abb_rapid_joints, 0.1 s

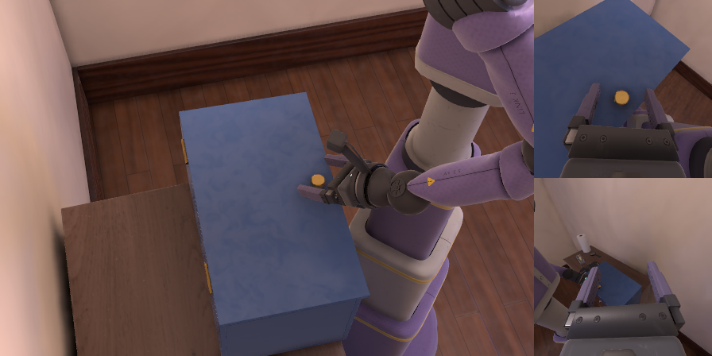R joints 23 37 -9 109 -61 72 -58, 320 -68 1456, 4 100 -7, 100 -3 6, 68. L joints -49 0 10 94 -58 18 -124, 142 188 1087, 81 -10 -57, -13 -99 0, 64. Torso joints 754. Camera -57 743 2015, 25 -46 -85, -86 -51 3
T_ROB_R: MoveAbsJ [23.5,36.8,-9.5,109.1,-61.3,71.8,-57.9], vmax, fine, tool0;
T_ROB_R: g_MoveTo 68.0;
T_ROB_L: MoveAbsJ [-48.6,0.5,9.9,94.3,-58.1,18.3,-124.5], vmax, fine, tool0;
T_ROB_L: g_MoveTo 63.8;
Set_torso [754.5];

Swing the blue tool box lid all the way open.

T_ROB_R: MoveAbsJ [23.4,36.8,-9.4,109.2,-61.3,71.8,-57.9], vmax, fine, tool0;
T_ROB_L: MoveAbsJ [-46.1,-1.0,11.8,89.9,-57.6,21.1,-127.0], vmax, fine, tool0;
T_ROB_L: g_MoveTo 60.8;
